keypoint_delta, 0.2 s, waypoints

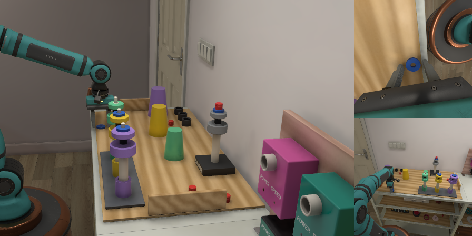R -297 592 1565, 0 100 0, -96 0 -30, 49. Base. Camera 1436, 1 33 94, 100 -4 0

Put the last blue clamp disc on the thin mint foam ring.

R500500500482501494517501505 B500500500
